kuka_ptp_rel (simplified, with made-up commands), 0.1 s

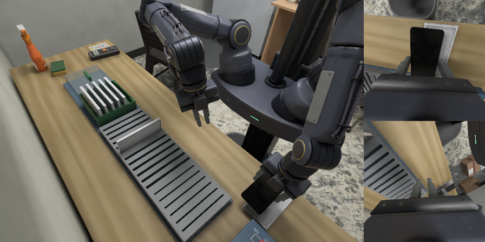R joints 15 63 72 92 -57 82 5, 431 17 971, -14 23 -96, -88 41 23, 16. L joints -27 38 -53 117 33 38 -46, 387 263 856, 1 -17 -99, 1 99 -17, 72. Torso joints 507. Base. Camera 777 316 1449, -45 -52 -73, -77 64 2

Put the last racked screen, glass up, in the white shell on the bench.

R: PTP_REL {A1 -0.32, A2 0.04, A3 -0.41, A4 -1.52, A5 -2.38, A6 2.40, A7 -9.55}
L: PTP_REL {A1 -0.61, A2 1.42, A3 -0.69, A4 0.20, A5 -0.31, A6 -1.94, A7 0.55}
L: GRIP(66.3)
SET_torso({t1 -0.9})
